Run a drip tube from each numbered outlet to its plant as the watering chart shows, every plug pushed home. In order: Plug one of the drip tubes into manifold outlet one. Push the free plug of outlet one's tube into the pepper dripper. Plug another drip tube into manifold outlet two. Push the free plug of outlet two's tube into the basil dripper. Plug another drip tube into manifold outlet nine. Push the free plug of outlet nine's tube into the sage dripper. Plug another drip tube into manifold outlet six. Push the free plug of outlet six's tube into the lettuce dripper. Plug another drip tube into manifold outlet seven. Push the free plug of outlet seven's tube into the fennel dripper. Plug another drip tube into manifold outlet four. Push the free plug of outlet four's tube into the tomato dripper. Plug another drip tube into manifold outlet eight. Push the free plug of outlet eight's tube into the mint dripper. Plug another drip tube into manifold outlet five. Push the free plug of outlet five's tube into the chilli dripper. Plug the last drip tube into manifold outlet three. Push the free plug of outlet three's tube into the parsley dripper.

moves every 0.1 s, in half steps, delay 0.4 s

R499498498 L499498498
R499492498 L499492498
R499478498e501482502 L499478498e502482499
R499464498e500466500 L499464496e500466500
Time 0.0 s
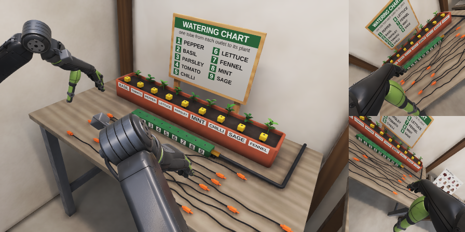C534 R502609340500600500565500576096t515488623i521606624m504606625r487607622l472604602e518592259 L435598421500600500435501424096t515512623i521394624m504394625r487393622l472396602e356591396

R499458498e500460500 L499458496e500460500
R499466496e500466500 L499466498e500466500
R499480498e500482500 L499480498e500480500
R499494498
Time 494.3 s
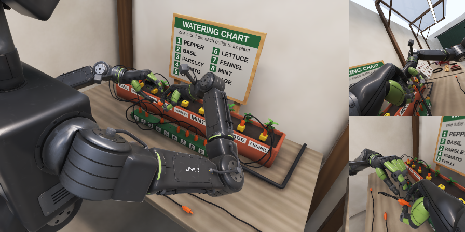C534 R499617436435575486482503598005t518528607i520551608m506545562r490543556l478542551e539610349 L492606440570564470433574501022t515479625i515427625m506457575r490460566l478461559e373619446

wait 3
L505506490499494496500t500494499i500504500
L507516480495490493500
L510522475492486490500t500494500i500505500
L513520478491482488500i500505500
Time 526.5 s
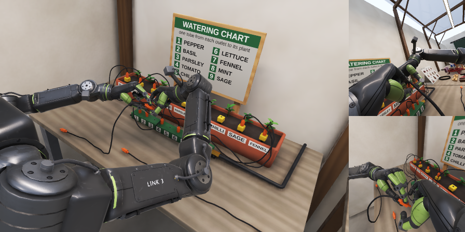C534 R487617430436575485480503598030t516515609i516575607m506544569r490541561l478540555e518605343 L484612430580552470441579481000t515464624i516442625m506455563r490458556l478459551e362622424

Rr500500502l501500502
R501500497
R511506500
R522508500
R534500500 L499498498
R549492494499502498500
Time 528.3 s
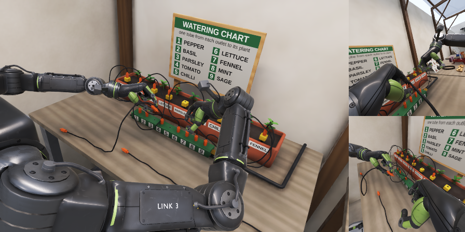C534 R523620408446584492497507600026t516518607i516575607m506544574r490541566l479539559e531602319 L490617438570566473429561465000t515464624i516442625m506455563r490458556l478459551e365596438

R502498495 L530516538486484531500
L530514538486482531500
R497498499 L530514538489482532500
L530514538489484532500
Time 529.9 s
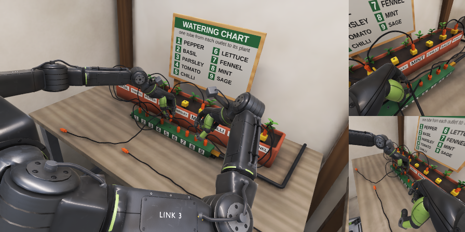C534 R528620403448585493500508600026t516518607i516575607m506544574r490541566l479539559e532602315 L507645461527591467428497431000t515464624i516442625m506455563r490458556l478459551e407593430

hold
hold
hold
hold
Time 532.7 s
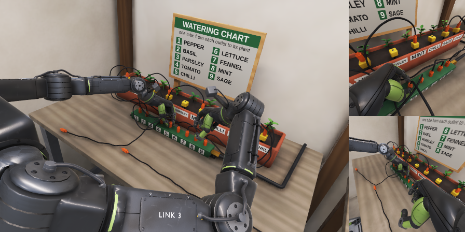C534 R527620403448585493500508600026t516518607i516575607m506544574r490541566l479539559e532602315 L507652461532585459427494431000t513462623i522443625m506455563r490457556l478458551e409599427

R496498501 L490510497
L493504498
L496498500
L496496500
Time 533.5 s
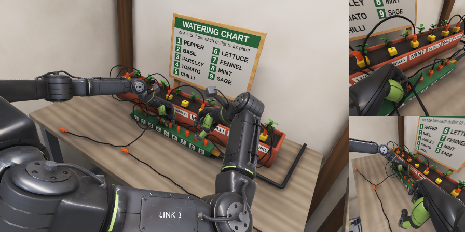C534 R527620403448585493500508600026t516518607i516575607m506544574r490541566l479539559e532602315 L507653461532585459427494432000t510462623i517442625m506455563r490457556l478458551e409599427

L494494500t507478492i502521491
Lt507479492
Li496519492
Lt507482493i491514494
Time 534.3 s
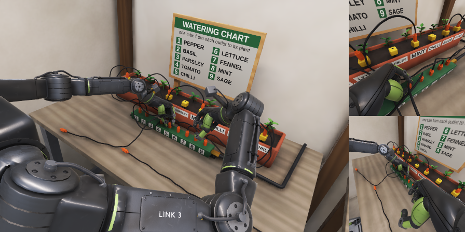C534 R527620403448585493500508600026t516518607i516575607m506544574r490541566l479539559e532602315 L507652461532585459427494432000t506459622i520443625m506455563r490457556l478458551e409599427

L494498500
hold
hold
L494496500
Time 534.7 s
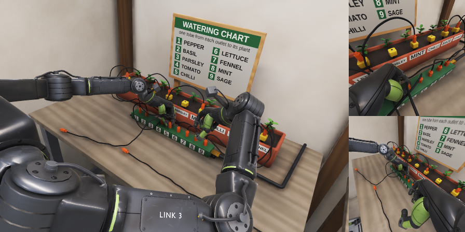C534 R527620403448585493500508600026t516518607i516575607m506544574r490541566l479539559e532602315 L507652461532585459427494432000t506460623i520443625m506455563r490457556l478458551e408599427

L494494500
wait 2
L496496500t510485495i499516493m500500501
Lt509498499i498505497m500501505r500501504l501502502
Lt509513502i497490500m500501509r500503508l501502506
L494496502t509517501i498484500m500499508r500502506l501502507
L491486504t507518501i497484500m500500503r500501504
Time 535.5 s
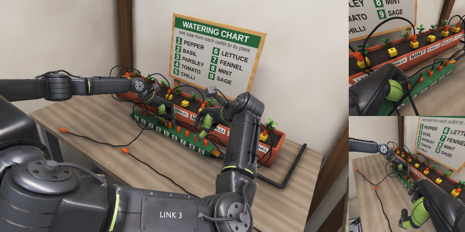C534 R527620403448585493500508600026t516518607i516575607m506544574r490541566l479539559e532602315 L507652461532585459427494432000t506460623i519443625m506455563r490457556l478458551e408599427

L489474504t502510500i498490500m500500502r500500503l501501503
L483454507i499497500m500501503l500500502
L481434507t499500500i500501500r500500502l500500501
L477414511503500503500t499499500r500500501e475454525
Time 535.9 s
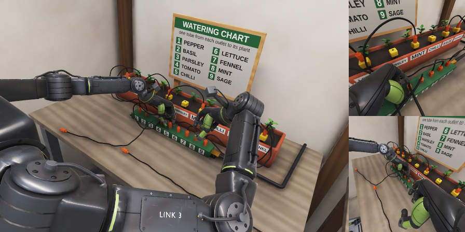C534 R527620403448585493500508600026t516518607i516575607m506544574r490541566l479539559e532602315 L507651462532586459427494431019t515476624i516429625m506455571r490460563l479460558e408598428

L472404511507500506500r500500501e476444527
L466400511511500511500e475438523
L460406513515500516500e479438517
L462418513515500516500e487444511
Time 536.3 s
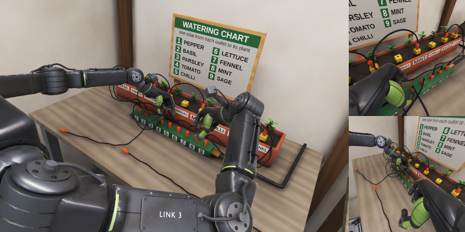C534 R527620403448585493500508600026t516518607i516575607m506544574r490541566l479539559e532602315 L503638464531586460428494431023t515480624i515427625m506456574r490460565l478461559e402592433

L468438510513502512500e492458507
L481466505
hold
L499498498500500500500
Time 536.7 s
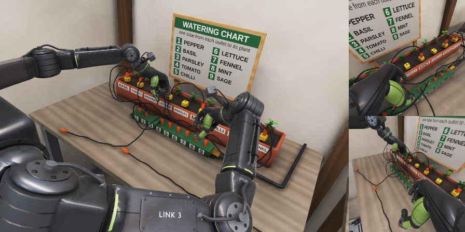C534 R527620403448585493500508600026t516518607i516575607m506544574r490541566l479539559e532602315 L496619467522592469428494430022t515479624i515427625m506456574r490460566l478461559e396579437

L499498498
hold
Lt500503501i500495501
Lt500513502i500485502
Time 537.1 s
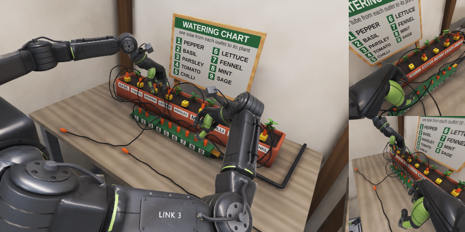C534 R527620403448585493500508600026t516518607i516575607m506544574r490541566l479539559e532602315 L493615469520594472428495431022t515479624i515427625m506456574r490460566l478461559e395576438

Lt500525501i500475501
Lt500528498i500474498
Lt500521497i500482497
hold
hold
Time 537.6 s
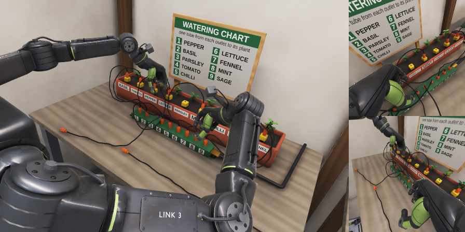C534 R527620403448585493500508600026t516518607i516575607m506544574r490541566l479539559e532602315 L493615468520594472428495431035t515487626i515417627m506456574r490460566l478461559e395576438

hold
Ri500500501
Rt500498504i499503506
Rt502491512i498512514
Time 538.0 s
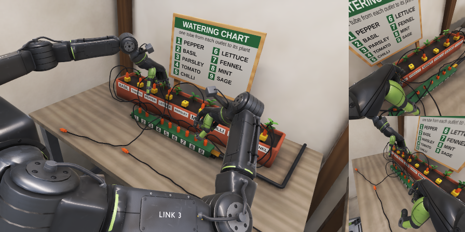C534 R527620403448585493500508600026t516518607i516575607m506544574r490541566l479539559e532602315 L493615468520594472428495431070t515512623i515396624m506456574r490460566l478461559e395576438

Rt500480517i498523516
Rt500474512i500525509
Rt500479505i501516503
Rt499489500i502507499
Rt498495499i501502500
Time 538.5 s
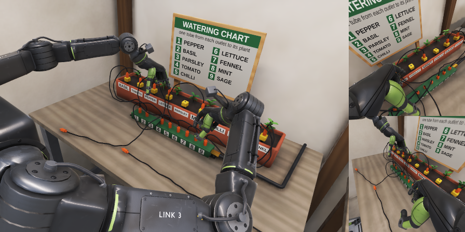C534 R527620403448585493500508600035t518513615i514584618m506544574r490541566l479539559e532602315 L493615468520594472428495431071t515512623i515396624m506456574r490460566l478461559e395576438

Ri500501500
hold
hold
hold
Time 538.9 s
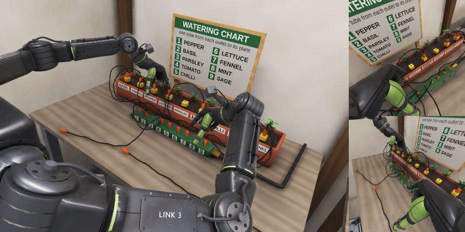C534 R527620403448585493500508600071t516489623i516605624m506544574r490541566l479539559e532602315 L493615468520594472428495431071t515512623i515396624m506456574r490460566l478461559e395576438

hold
R493492503508498499500t500510502i500490502 L471500492501498502500t500485501i500511501
R488486507518498497500t500512502i500488502 L442502488504494505500t500484500i500512501
R485480510528496495500t500512501i500488501 L414502484507492506500t500486499i500512500
R482476514535494495500t500510500i500489500 L400502479507492506500t500491493i500511490
R480474514537494496500t500509500i500489500 L392506478505490507500t501489486i501512484
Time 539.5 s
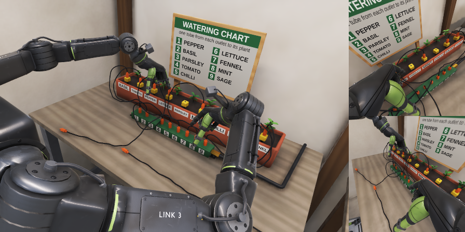C534 R527620404448585494500507600072t515488623i515606624m506544574r490541566l479539559e532603314 L493615468520594472428494431071t515512623i515396624m506456574r490460566l478461559e393576438

R480476514537494496500t500510500i500489500 L392508478505490507500t501489485i501511484e404492501
R482478515537494496500t500510500i500489500 L392508478505492509500t501491491i501505494
R482478515537494496500t500509500i500489500 L392506478507492508500t499496497i500503499m500500499r500500499
R482476515537494496500t500508500i500495500 L394510477505490509500t500498498i500503499m499500500r501500500
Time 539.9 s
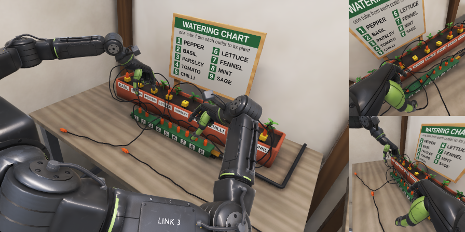C534 R524616407451587511496485599049t515503625i515589626m506544574r490541566l479539559e531607311 L474616465517596478433495426042t515493621i515415621m506456574r490460566l479461559e372576441

R482478515539494496500t500499500 L394518477505490509500t499500500i500502498m500500499r500500499
R481478516539492496500t500503499i500494499r500500499e480528504 L397528478505490509500t500495499i501505497m500500497r500500498l500500498
R482478515537492496500t500503500i500498500r500499500 L400534479505490509500t500499499i500500499m500500501r500500501l500501500
R486480514533494498500 L401538478507490508500t500499499i500503498m500500501r500500501
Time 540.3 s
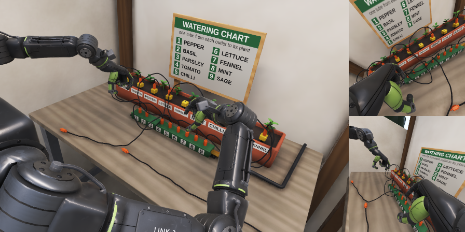C534 R521611412453582533490458590030t515514625i515575626m506544574r490541566l479539559e528614309 L451618460514598485439496421028t516483609i516423610m506456574r490460566l478461559e351575439

R487486511527496498500t500502500i500499500 L401542478507492508500t501502499i500498500
R490488506519498499500t500508499i501492499m500500499r500500498l500500499 L403542478505492509500
R494492502510498498500t500502500i499500500m500500501r500501500l500499500 L403540478505490509500
Ri500502500 L403540478507490508500
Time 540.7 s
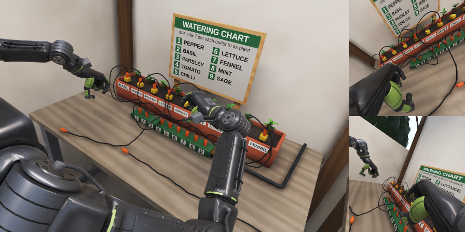C534 R517606416453571552484435574025t515518625i515572625m506544574r490540566l479539559e523620310 L428624456509599491446497416024t516480607i516426607m506456573r490460565l478461559e332576431

Rr500500501l500500501 L408544478507490506500
Ri500502500 L424552482505492507500
L444560488504494505500
L469564493
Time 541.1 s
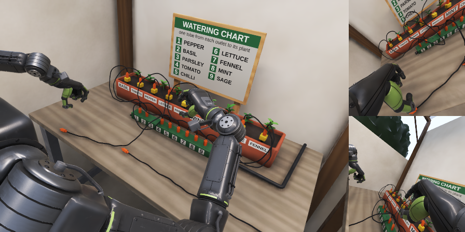C534 R515604418453565559481427566019t515523624i515569625m507544574r490540565l478539559e521622312 L407634452504600497452499412026t516482607i517425607m506456574r490460566l478461559e315576419

L488564496
L499548496
L499528496
L499510496
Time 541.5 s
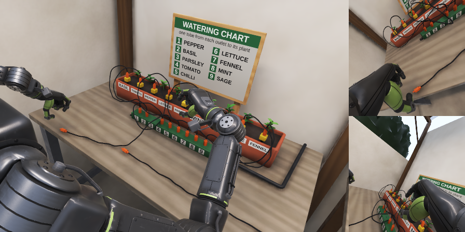C534 R515604418453565559481427566022t515521625i515573625m507544575r490540566l478539560e521622312 L391646449500600501457501410026t516482607i517425607m506456574r490460566l478461559e309576412

L499502498
hold
hold
hold
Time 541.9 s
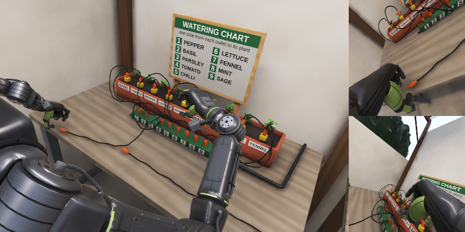C534 R515604419453565559481427566022t515521625i515573625m507544575r490540566l478539560e521622312 L391656448500600500457500410026t516482607i517425607m506456574r490460566l478461559e310577414

hold
L501496497
R500498496 L503496497
R502498495 L504498499
L502498499
hold
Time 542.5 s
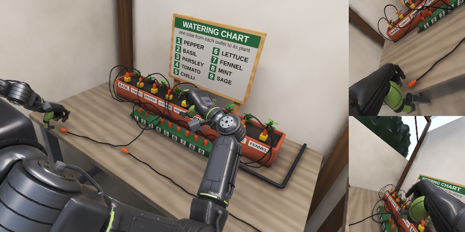C534 R515604418453565559481427566022t515521625i515573625m507544575r490540566l478539560e521622312 L391656449500600501457501410026t516482607i517425607m506456574r490460566l478461559e311577414

hold
L500508504t500495499i500505500
L501520513501498502500
L502528516t500495500
L504532516i500505500
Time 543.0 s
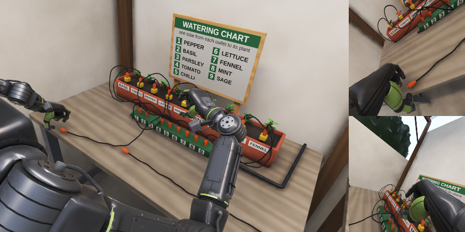C534 R516604418453565559481427566022t515521625i515573625m507544575r490540566l478539560e521622312 L391656449500600501457501410026t516482607i517425607m506456574r490460566l478461559e311578414

L502530510
L500526504500498500500t500504500i501505500
L500520500i501505501
L499514498
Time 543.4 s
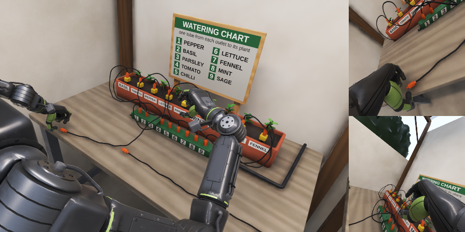C534 R516605418453565559481427566022t515521625i515573625m507544575r490540566l478539560e521622312 L392661452499600501458500409019t516477606i517430607m506456574r490460566l478462559e314580417

L499506498i500505500
Li500506500
hold
Li501505500
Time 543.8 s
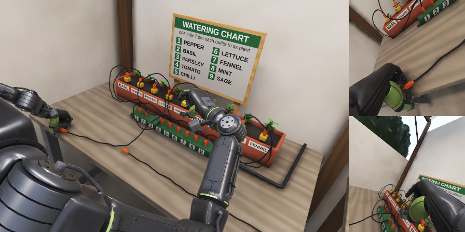C534 R516604418453565559481427566022t515521625i515573625m507544575r490540566l478539560e521622312 L392667453499600500458500409019t516480607i518435608m506456574r490460566l478462559e316582419

Li501505500
Li501505500
Li500505500
Lt500499500i500501500
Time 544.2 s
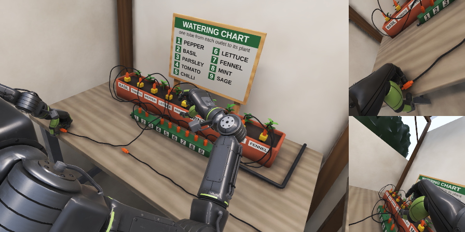C534 R516604418453565559481427566022t515521625i515573625m507544575r490540566l478539560e521622312 L392667453499600501458500409017t516481607i518441608m506456574r490460566l478461559e316582419

Lt500496499i500502498m500500499r500500499l501499499
Lt501493498i501504497m500500497r500500497l501499498
Lt501491498i501507496l501499497
Lm500500497r500500497
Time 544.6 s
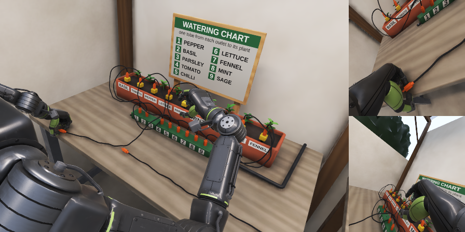C534 R516604418453565559481427566022t515521625i515573625m507544575r490540566l478539560e521622312 L392667453499600500458500409014t516481607i519447608m506456574r490460566l478462559e316582419

Lt500494499i501506498m500500497r500500497l500500498
Li501507497m500500497r500500497l500500498
Lm500500497r500500497l500500498
Lm500500497r500500497l500499498
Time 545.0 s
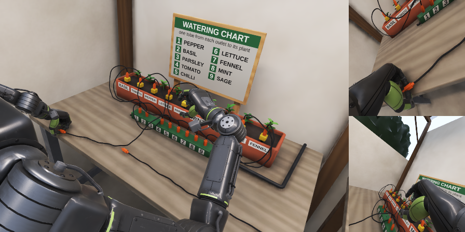C534 R516604418453565559481427566022t515521625i515573625m507544575r490540566l478539560e521622312 L392667453499600500458500409006t517474605i519449606m506456571r490460563l479460557e316582419

Lm500500497l500499498
Lm500500497r500499497l500499498
hold
Lm500499498l500499498
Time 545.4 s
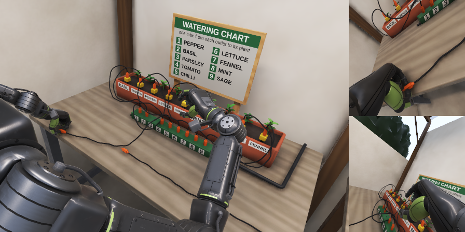C534 R516604418453565559481427566022t515521625i515573625m507544575r490540566l478539560e521622312 L392667453499600500458500409005t517472607i519448607m506456568r490460560l479460554e316582419

hold
Lm500499498r499499499
hold
L500496500
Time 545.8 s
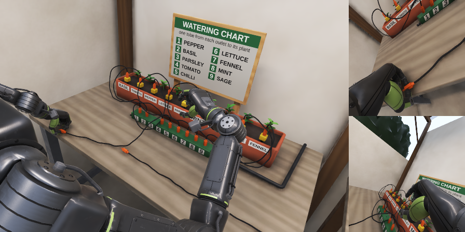C534 R516604418453565559481427566022t515521625i515573625m507544575r490540566l478539560e521622312 L392667453499600500458500409005t517472607i519448607m506456564r490459557l478459552e316582419

L502490499r500498499
L507476497499502498500
L517458495497506497500t500498498i502509494
L532442490493512494500
L550428485488520492500
L564422482485524489500
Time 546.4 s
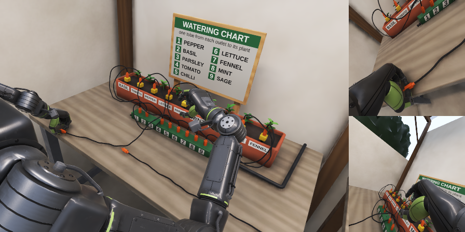C534 R516605418453565559481427566022t515521625i515573625m507544575r490540566l478539560e521622312 L392666453499600500458500409005t517471606i519448608m506455562r490457556l478458551e315581418

L572426481483526489500e522488524
L582436479483526489500e537492535
L589448476485526489500e548496541
L594460472483526489500
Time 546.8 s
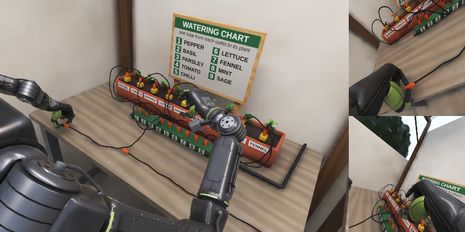C534 R516604418453565559481427566022t515521625i515573625m507544575r490540566l478539560e521622312 L401653451504600493448496415005t517472606i519448608m506455562r490457555l478458551e315579419

L597464473482524488500
L599466472484524487500
L599468472485526489500
L601466472485526489500e584498538
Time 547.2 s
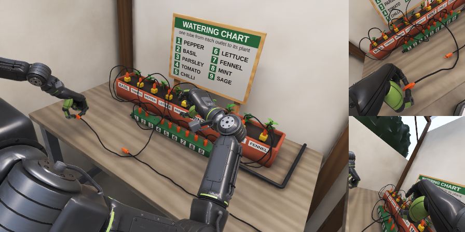C534 R516604418453565559481427566022t515521625i515573625m507544575r490540566l478539560e521622312 L419640445509597480432491427005t518472606i519448608m506455562r490457555l478458551e325578427

L601466472484524487500
L599466472484524487500
L597468473483526489500
R497498499 L599468472483526489500
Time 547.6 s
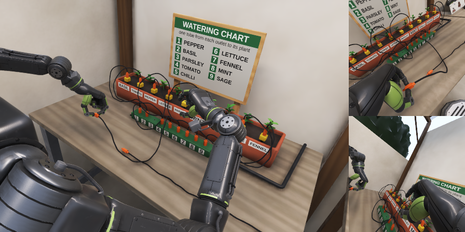C534 R516605418453565559481427566022t515521625i515573625m507544575r490540566l478539560e521622312 L441633439512593465418489444005t518472606i519448608m506455562r490457555l478458551e342578436

R495498498 L601468472485526489500
R486500497 L599468472485524489500t498498499i502509494
R474502495 L599466472484524487500e609512492
R459504494 L592470473485524489500
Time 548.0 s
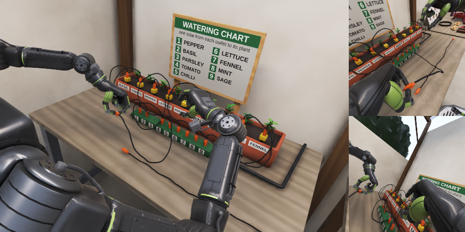C534 R516604418453565559481427566022t515521625i515573625m507544575r490540566l478539560e521622312 L463626433511587451408490462005t518472606i519448608m506455562r490457555l478458551e363581441

R448506492 L581472477487520490500
R448506494 L557482482491514493500
R461504498 L531488490496508495500
R472504500 L511492496497504497500
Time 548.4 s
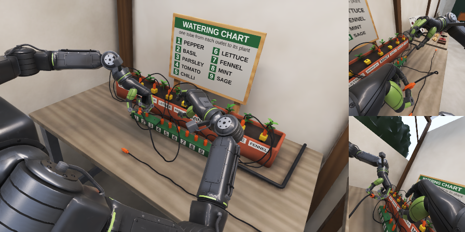C534 R512605418453565559481427566022t515521625i515573625m507544575r490540566l478539560e520624310 L485619427507579439402495482005t517472606i519448608m506455562r490457555l478458551e387584439

R483500500 L502496499499500498500
hold
hold
hold
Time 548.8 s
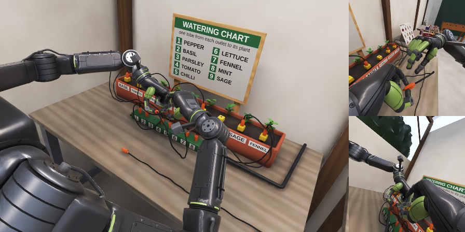C534 R503607417453565559481427566022t515521625i515573625m507544575r490540566l478539560e518626308 L497616424504575434400498492005t517472606i519448608m506455562r490457555l478458551e398586436

hold
hold
hold
R496498501 L496498500
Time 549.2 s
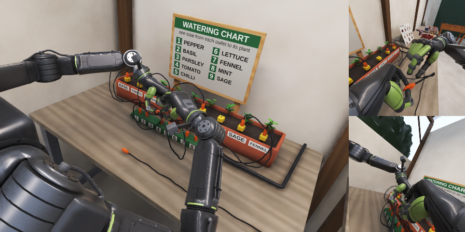C534 R502607417453565559481427566022t515521625i515573625m507544575r490540566l478539560e518627308 L497616424505575434400499492005t517472606i519448608m506455562r490457555l478458551e398586436

Li502510493
L496498500
hold
hold
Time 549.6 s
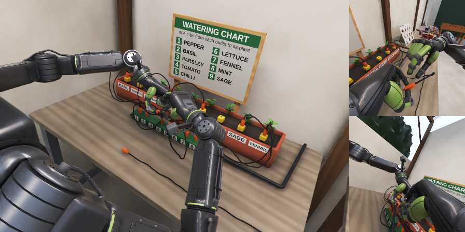C534 R502607417453565559481427566022t515521625i515573625m507544575r490540566l478539560e518627308 L497616424505575434400499492005t517472606i519448608m506455562r490457555l478458551e398586436

hold
hold
hold
B508500500
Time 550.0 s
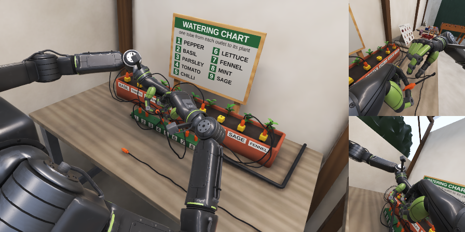C534 R502607417453565559481427566022t515521625i515573625m507544575r490540566l478539560e518627308 L497616424505575434400499492005t517472607i520449608m506455562r490457555l478458551e398586436

B520500501
B532499501
B537499501
B536499501
B527500501
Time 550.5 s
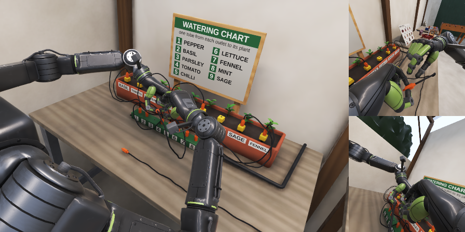C534 R503606419453565560481427565022t515521625i515573625m507544575r490540566l478539560e520627312 L498615426505575434400499491005t517472607i520449608m506455562r490457555l478458551e400586439

R489492489502500499500 B513500500
hold
hold
hold
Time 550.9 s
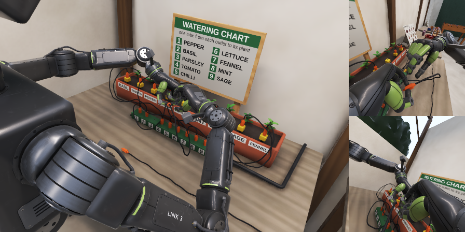C534 R513608434452565559481427566022t515521625i515573625m507544575r490540566l478539560e529626324 L508617441505575434400498491005t517472607i520449608m506455562r490457555l478458551e408586451

hold
hold
hold
hold
